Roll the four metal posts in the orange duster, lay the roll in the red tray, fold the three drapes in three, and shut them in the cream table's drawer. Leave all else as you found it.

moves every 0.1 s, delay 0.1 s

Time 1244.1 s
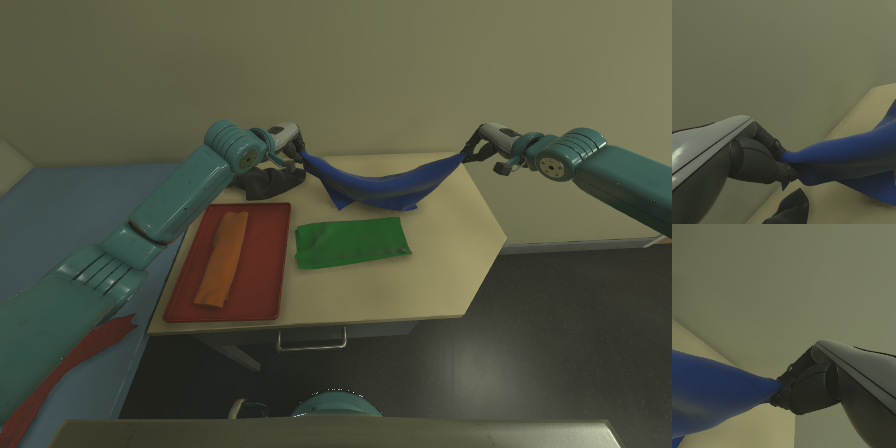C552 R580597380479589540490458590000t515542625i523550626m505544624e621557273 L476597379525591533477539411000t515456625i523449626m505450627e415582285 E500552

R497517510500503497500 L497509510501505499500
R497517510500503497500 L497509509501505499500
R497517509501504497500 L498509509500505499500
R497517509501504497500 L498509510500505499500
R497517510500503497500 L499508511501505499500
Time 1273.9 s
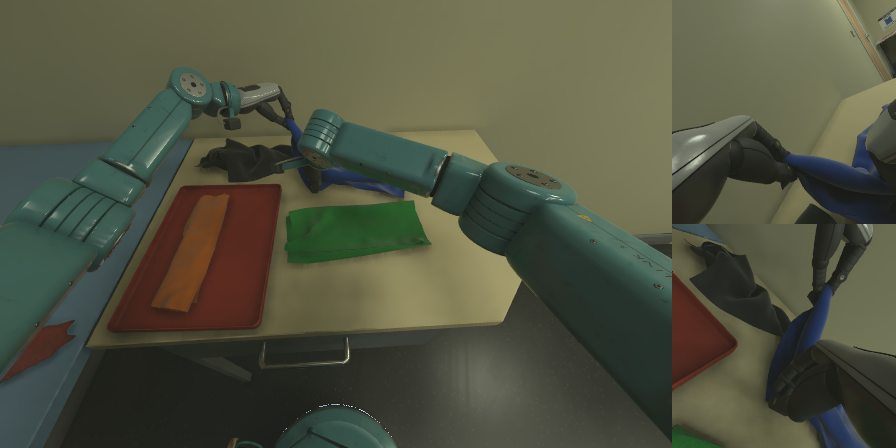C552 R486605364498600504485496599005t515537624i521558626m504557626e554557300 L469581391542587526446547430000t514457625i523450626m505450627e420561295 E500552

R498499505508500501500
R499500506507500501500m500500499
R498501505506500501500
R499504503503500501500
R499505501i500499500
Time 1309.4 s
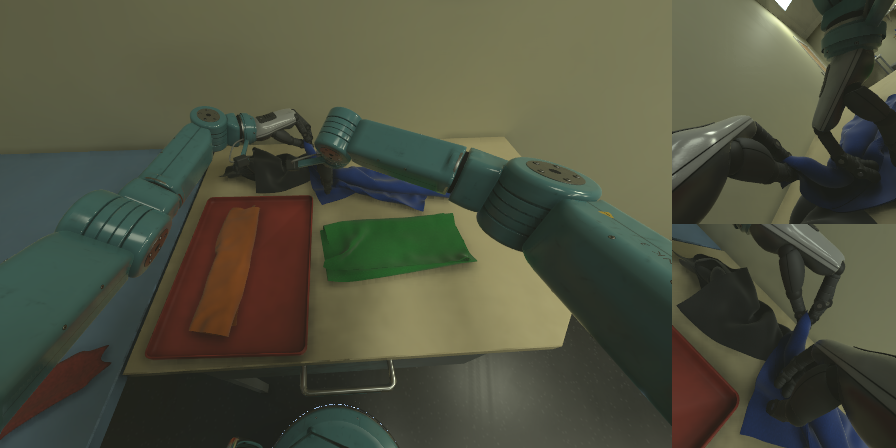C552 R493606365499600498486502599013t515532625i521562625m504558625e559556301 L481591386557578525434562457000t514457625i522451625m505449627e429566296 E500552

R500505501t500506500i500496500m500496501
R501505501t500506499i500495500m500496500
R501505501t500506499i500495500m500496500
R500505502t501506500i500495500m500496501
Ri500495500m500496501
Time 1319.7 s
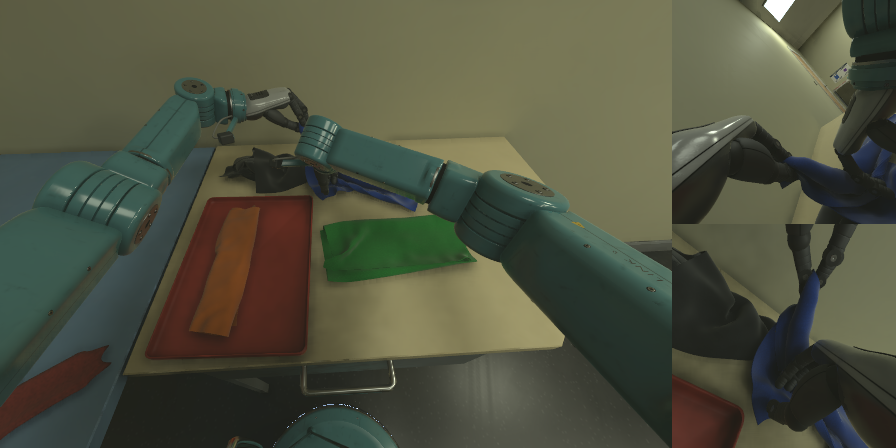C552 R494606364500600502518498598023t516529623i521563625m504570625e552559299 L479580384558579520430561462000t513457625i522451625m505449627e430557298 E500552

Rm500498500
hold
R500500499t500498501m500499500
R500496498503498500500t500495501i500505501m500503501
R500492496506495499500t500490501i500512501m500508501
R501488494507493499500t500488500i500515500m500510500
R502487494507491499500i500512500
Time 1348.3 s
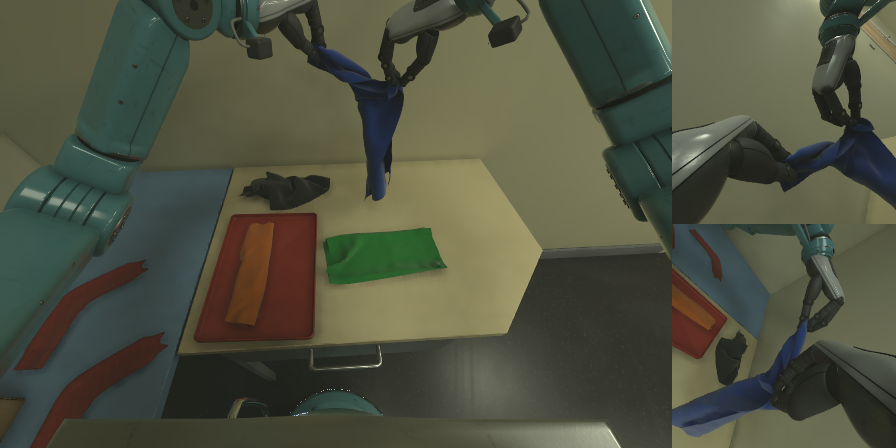C552 R527546367503593535406491533000t516541623i521555625m505555625e588542301 L490536373533584544449555434000t514457625i522450625m505450627e420556300 E500552

R500501495500501499500 L498488505495500504500
R500501495 L498487504495499504500
R500500495 L498487505496499504500
R500500496 L498488505496500503500
R500500497 L499490504496500503500
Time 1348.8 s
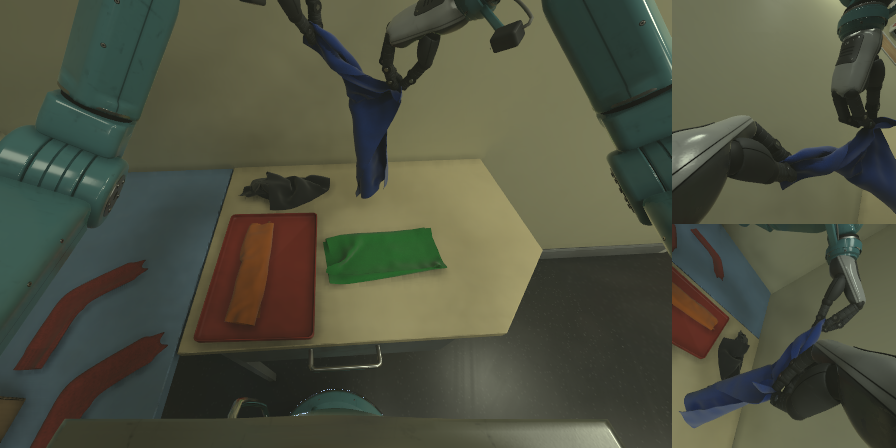C552 R528546365504593535406492533000t515542623i521555625m505551623e590542300 L489530375527589536446545429000t514457625i523450625m505450627e424545302 E500552

R500501497 L499492502497500502500
L499495501
Rm500499500
hold
L500500500
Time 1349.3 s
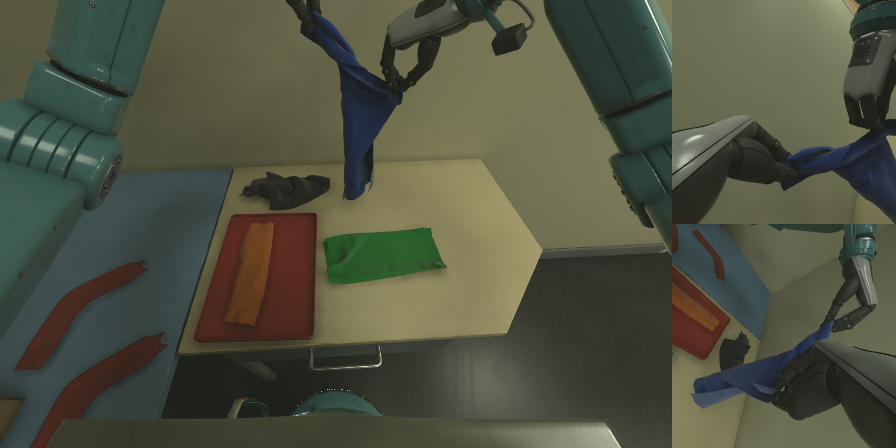C552 R528547364504593535406492533000t515543623i521555625m505550623e590543300 L488528376526590534445543428000t514457625i523450626m505450627e425542303 E500552

hold
hold
hold
hold
hold
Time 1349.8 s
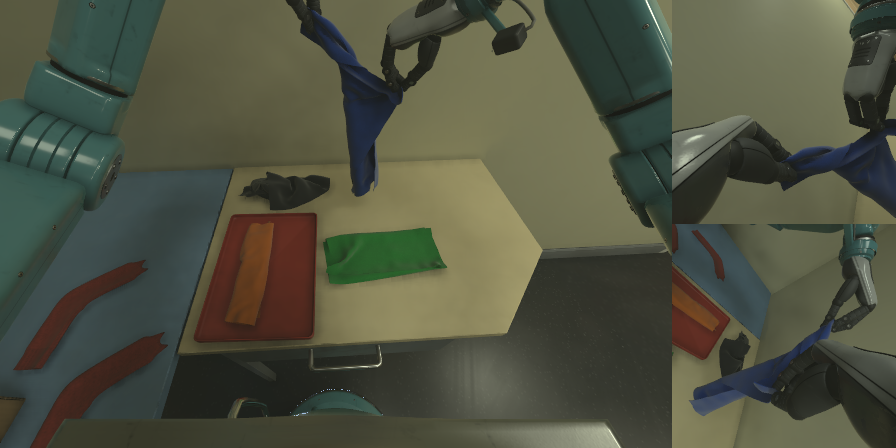C552 R528547364504593535406492533000t515543623i521555625m505550623e590543300 L488528376526590534445543428000t514457625i523450626m505450627e425542303 E500552

hold
hold
hold
hold
hold
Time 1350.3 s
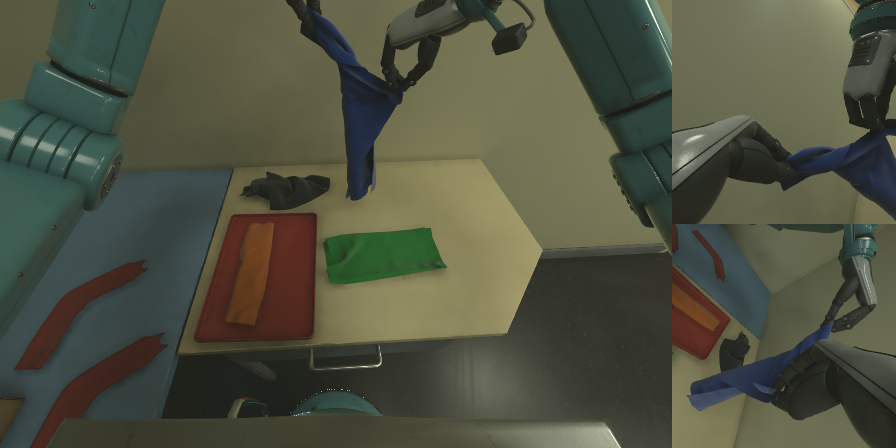C552 R528547364504593535406492533000t515543623i521555625m505550623e590543300 L488528376526590534445543428000t514457625i523450626m505450627e425542303 E500552

hold
hold
hold
hold
hold
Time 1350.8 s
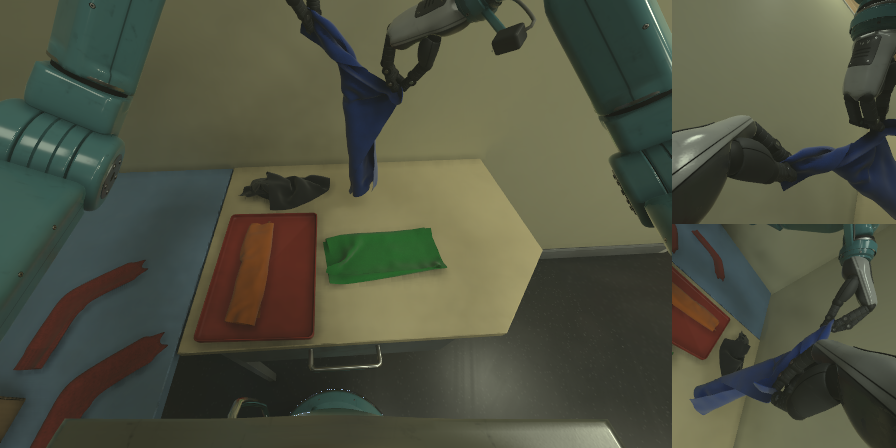C552 R528547364504593535406492533000t515543623i521555625m505550623e590543300 L488528376526590534445543428000t514457625i523450626m505450627e425542303 E500552

R501499500 L501503499499500500500
R503498500 L502507498498500499500
R506497500500499500500 L503511496496499498500
R507497500 L504513495496499497500
R508497500499499501500 L505515495495499496500
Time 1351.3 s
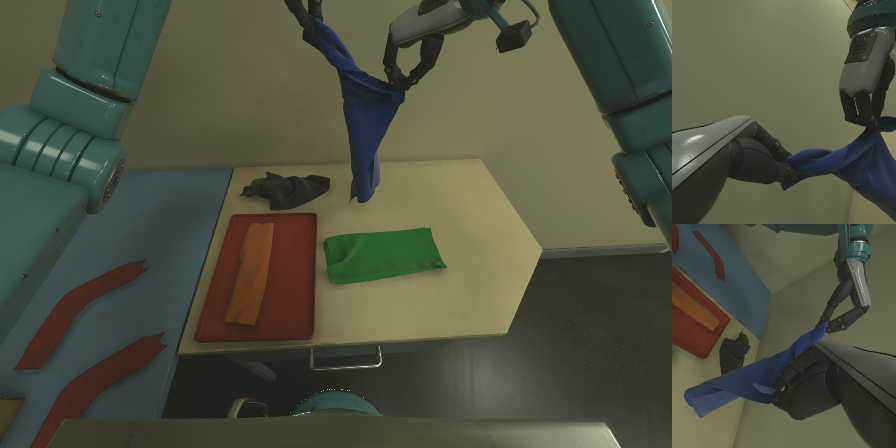C552 R530546364504593535406492532000t515543623i521555625m505550623e591542299 L490532374528591530447541426000t514457625i523450626m505450627e425545303 E500552

R508497501 L505516495495499496500
R507496501500498500500 L505516495495500497500
R507496500 L504516495496500497500
R508496500500499500500 L504516494496499496500
R508497500500499500500 L505515494495499496500
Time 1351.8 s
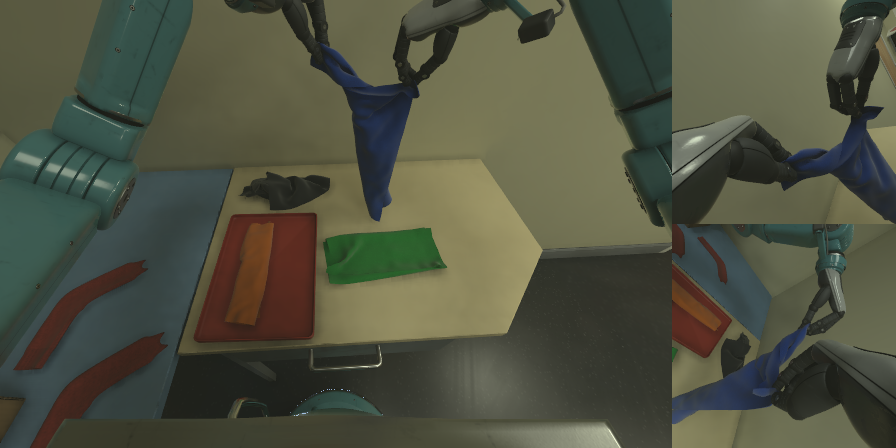C552 R533544364503594535405491530000t515543623i521555625m505550623e593541299 L492540372533591524450539423000t514457625i523450626m505450627e425552302 E500552

R507496500 L506514494495499495500
R506496500500499500500 L507515494494499495500
R505495500501499500500 L507514494494499495500
R505495500501498499500 L508514494494500495500
R505495500501498499500 L508513493495500494500
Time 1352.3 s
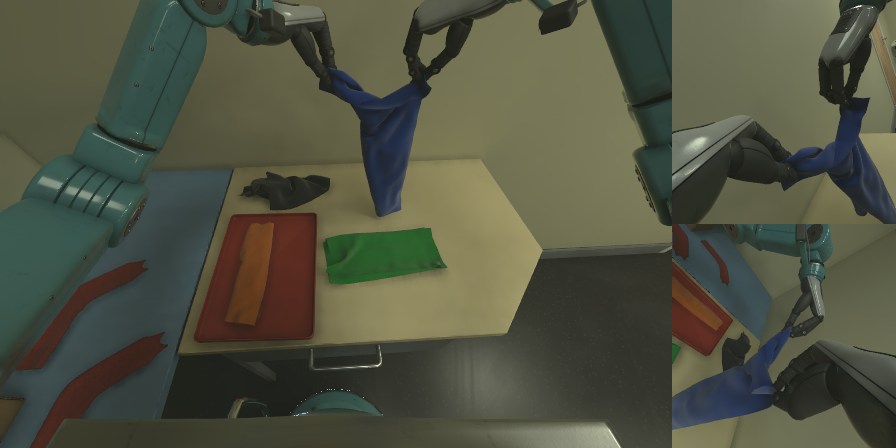C552 R537542364502593536405491528000t515543623i521555625m505550623e594540298 L496547368541590515454535418000t514457625i523450626m505450627e425558300 E500552

R504495500 L508513493495499494500
R504495500501499500500 L507514493495499494500
R505495500501499500500 L507514493495499494500
R505495500501499500500 L508514493495499494500
R504495500501498500500 L509514494495499494500
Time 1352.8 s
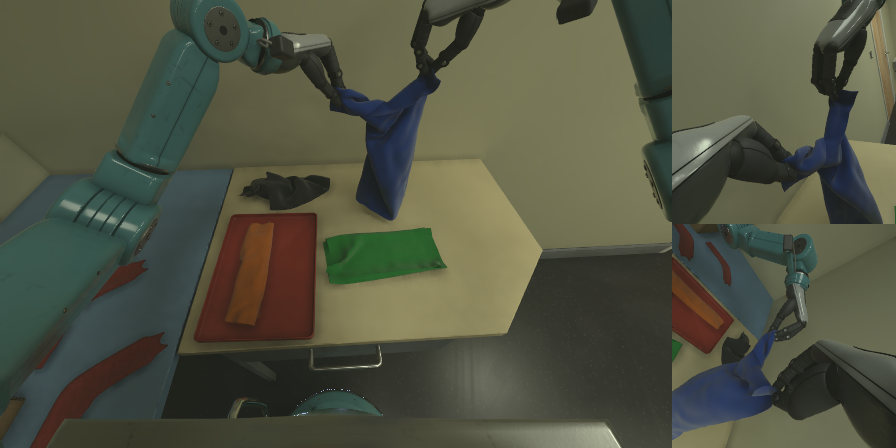C552 R539539364502593537404491526000t515543623i521555625m505550623e595539298 L501555364551586508459532415000t514457625i523450626m505450627e426566298 E500552

R504496500501498500500 L509513494495499494500
R503497500501498499500 L509512494494499494500
R502497499501498499500 L510512494495499494500
R501497499501498500500 L511512494495499494500
R502497500502499500500 L511512494495499494500
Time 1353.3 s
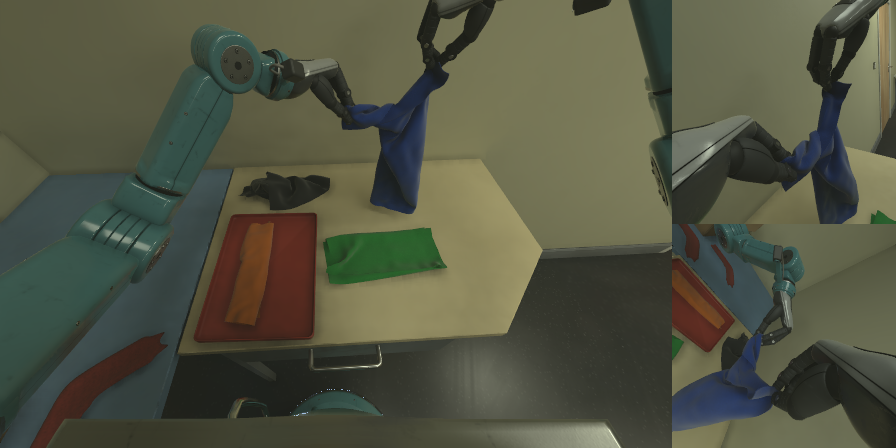C552 R541537364501592539403491522000t515543623i521555625m505550623e595538298 L506561361560580502464528411000t514457625i523450626m505450627e428573295 E500552

R502497500502499500500 L510512494495499494500e498508495
R501497500501498500500 L508509495497499495500e494504497
R501498500 L505507496498499496500e495502498
L503504498
L501502500499500499500
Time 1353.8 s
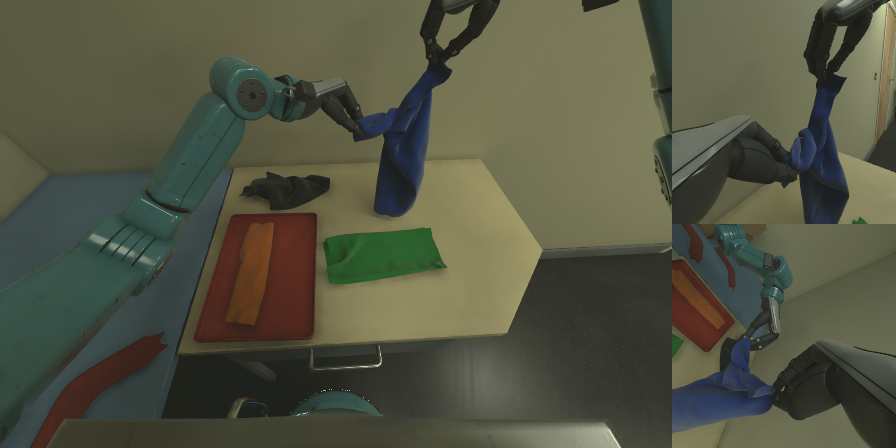C552 R541536364500591541402491519000t515543622i521555625m505550623e596538297 L511566358567574498468526409000t514457625i523450626m505450627e427576293 E500552

hold
hold
hold
E499498
E489485
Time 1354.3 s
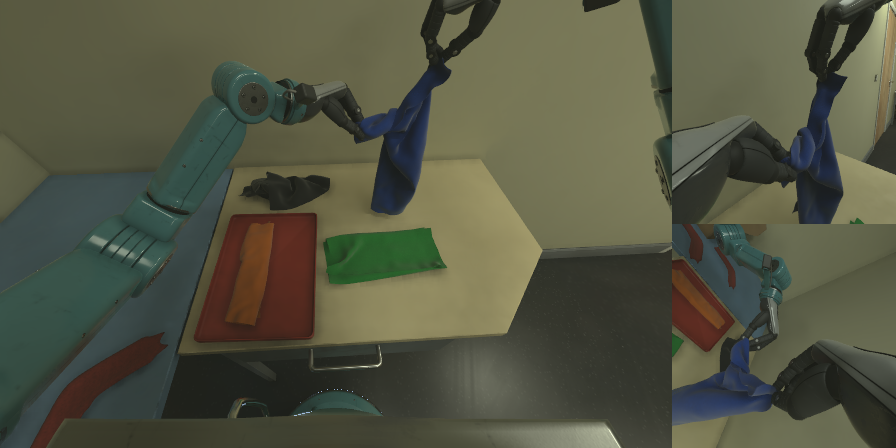C552 R541536364500591541402491520000t515543622i521555625m505550623e595538297 L511566358567574497468526409000t514457625i523450626m505450627e427576293 E500552

E475464
E465449
E468454
hold
hold
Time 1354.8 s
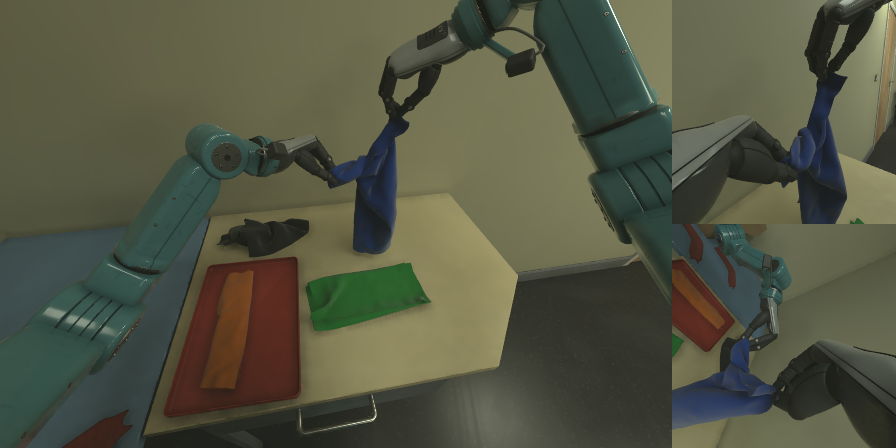C541 R523540366494591541401491507000t515543622i521555625m505550623e586542307 L494570356567574506481526405000t514457625i523450626m505450627e419580281 E492541

hold
hold
hold
hold
hold
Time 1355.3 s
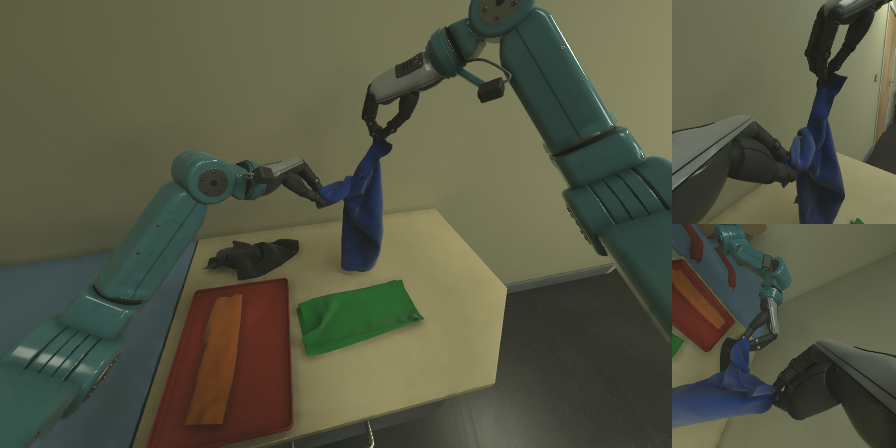C539 R521540367493591541401491505000t515543622i521555625m505550623e584543309 L491571356567574508482526405000t514457625i523450626m505450627e418580279 E491539

hold
hold
hold
hold
hold
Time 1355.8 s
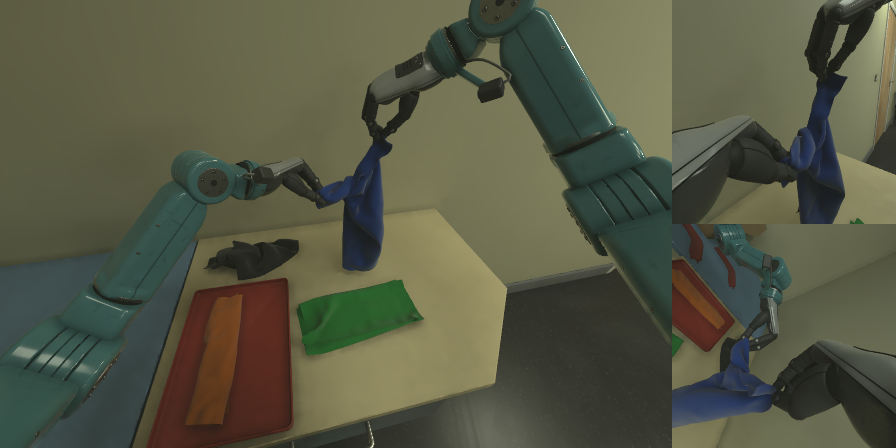C539 R521540367493591541401491505000t515543622i521555625m505550623e584543309 L491571356567574508482526405000t514457625i523450626m505450627e418580279 E491539

hold
hold
hold
hold
hold
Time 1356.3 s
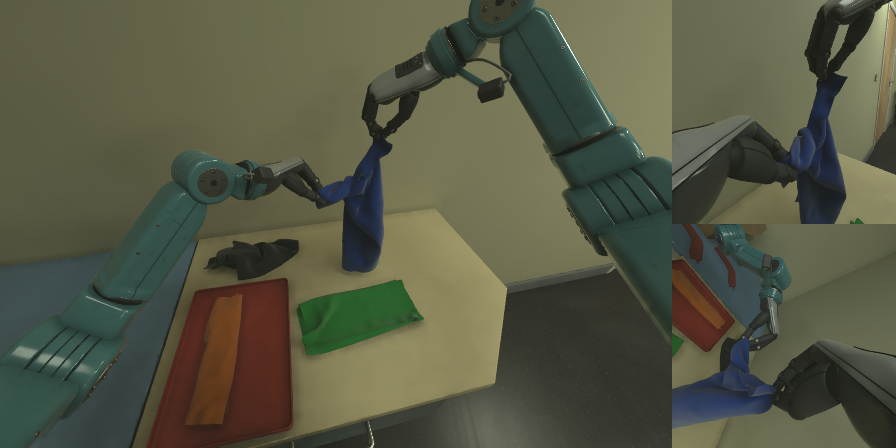C539 R521540367493591541401491505000t515543622i521555625m505550623e584543309 L491571356567574508482526405000t514457625i523450626m505450627e418580279 E491539

hold
hold
hold
Lt504472488i497516492m500511493
Lt503488495i498504498m499500497
